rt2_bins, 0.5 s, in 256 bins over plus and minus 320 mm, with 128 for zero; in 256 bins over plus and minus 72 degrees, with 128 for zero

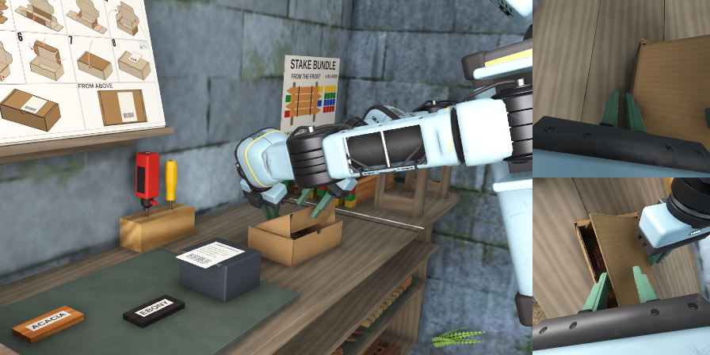R 532 14 116, 46 20 -87, 89 -9 45, 39. L 642 6 67, 9 -56 -82, -99 4 -14, 11. Base. Camera -93 1075 466, 56 -79 -23, -81 -59 6

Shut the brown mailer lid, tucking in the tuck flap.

0 127 128 125 128 125 128 167 128 128 128 128 128 128 228 128 128 128
